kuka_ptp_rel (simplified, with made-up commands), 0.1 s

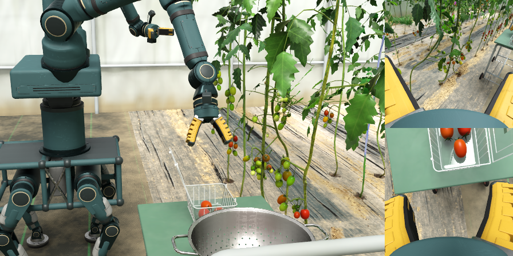R joints 17 56 -40 90 135 -14 99, 464 -628 712, 0 -52 -85, -100 1 0, 72. L joints 52 38 0 97 65 86 28, 485 421 908, 56 -82 -7, -83 -56 -4, 87. Torso joints 19. Camera 168 -1842 1126, 19 94 -29, 98 -20 2

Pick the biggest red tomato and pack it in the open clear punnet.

R: PTP_REL {A1 0.30, A2 -0.19, A3 0.56, A4 -0.21, A5 0.01, A6 -0.57, A7 -0.41}
R: GRIP(86.2)
